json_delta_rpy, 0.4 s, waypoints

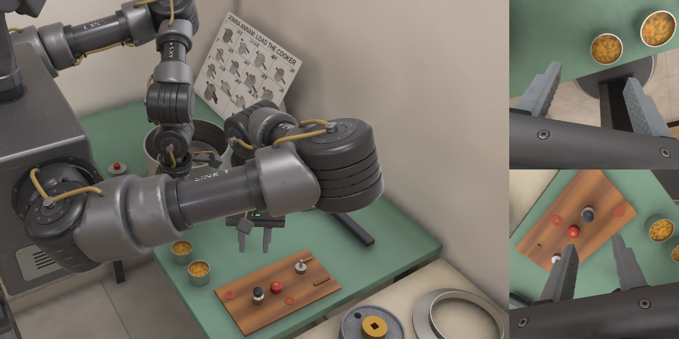R 400 -221 197, 0 0 -100, -85 53 0, 35. L 336 1 142, 0 1 -100, -52 -86 -1, 66. Base. Camera -13 -851 988, 42 66 -62, 85 -52 3

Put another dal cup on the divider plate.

{"right": {"position": {"x": 0.3, "y": 0.7, "z": 0.0}}, "left": {"position": {"x": -7.0, "y": -17.1, "z": -73.9}, "rotation": {"roll": -0.3, "pitch": -0.2, "yaw": -3.9}, "grip": 0.59}, "base": {"forward": -0.1, "left": 0.0, "turn_left": 0.0}}
